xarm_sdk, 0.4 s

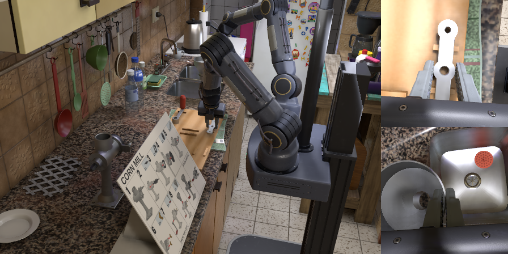R 477 -525 209, 50 7 -86, 1 -100 -8, 4. L 355 -122 36, 0 -36 -93, -100 0 0, 28. Base. Camera 68 1459 853, 21 -86 -46, -97 -25 3
right.set_servo_cartesian([477.1, -525.4, 208.6, -174.9, -30.0, -1.7])
right.set_gripper_position(33)
left.set_servo_cartesian([354.7, -122.1, 35.7, 179.9, -21.3, -89.8])
left.set_gripper_position(218)
base.move(0.0, 0.0, 0.0)

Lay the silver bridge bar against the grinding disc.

right.set_servo_cartesian([476.9, -525.4, 209.1, -174.7, -30.0, -1.8])
right.set_gripper_position(0)
left.set_servo_cartesian([357.3, -118.0, 58.3, 180.9, -20.2, -89.2])
left.set_gripper_position(120)
base.move(0.0, -0.1, 0.0)
